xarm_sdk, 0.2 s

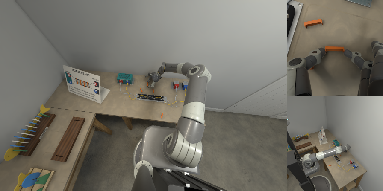R 704 206 830, -8 50 -86, 98 21 3, 48, tips 0 -38 175, 30 100 174, 0 34 177, -30 105 172. Base. Camera 8 166 1693, 52 8 -85, 15 -99 0
arm.set_servo_cartesian([703.7, 206.2, 830.0, 177.8, -30.2, 103.4])
arm.set_gripper_position(270)
arm.move_thumb(0.0, -38.1, 175.4)
arm.move_index(30.3, 100.2, 174.0)
arm.move_middle(0.0, 33.5, 177.4)
arm.move_ring(-30.3, 104.8, 172.2)
base.move(0.0, 0.0, 0.0)

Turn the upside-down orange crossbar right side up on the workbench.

arm.set_servo_cartesian([706.6, 201.3, 825.4, 178.0, -35.7, 101.4])
arm.set_gripper_position(187)
arm.move_thumb(0.0, -34.1, 175.0)
arm.move_index(30.3, 100.1, 174.0)
arm.move_middle(0.0, 27.2, 176.2)
arm.move_ring(-30.3, 110.7, 167.8)
